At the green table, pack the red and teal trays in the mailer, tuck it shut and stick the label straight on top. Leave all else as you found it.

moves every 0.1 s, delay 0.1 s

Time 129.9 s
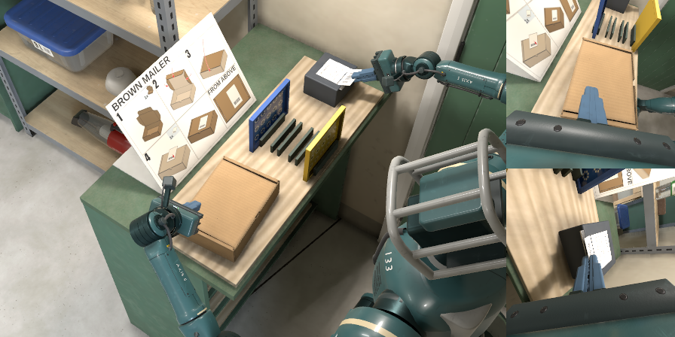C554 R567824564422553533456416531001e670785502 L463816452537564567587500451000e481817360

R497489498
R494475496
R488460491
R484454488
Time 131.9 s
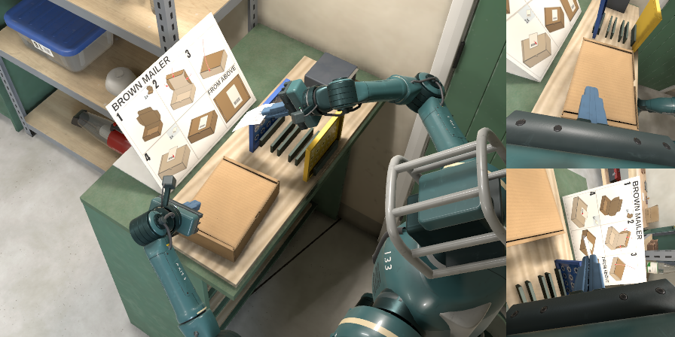C554 R498791495421556525450418528000e598795518 L463816452537564567587500451000e480817360

R475524455e464505487
R479529456
R483530458
R485528461
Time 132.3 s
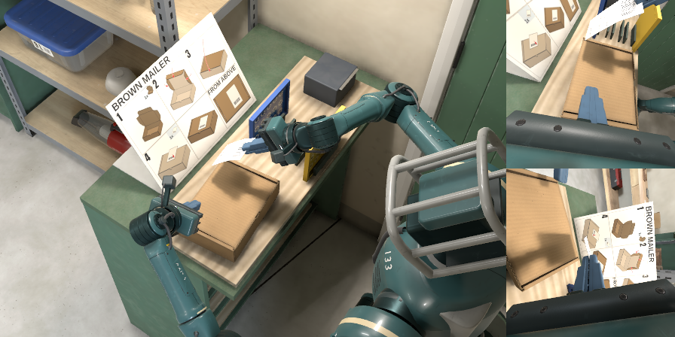C554 R490801478421556525450418528000e586797514 L463816452537564567587500451000e481816360

R489521471
R493514481
R497507491
hold
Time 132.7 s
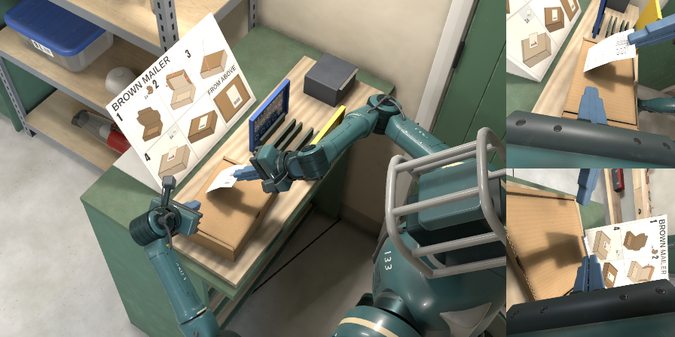C554 R485809467421556525450418528000e577801508 L463816452537564567587500451000e481816360

hold
R500500500
R500501500 L501501501
R502508499 L505503508
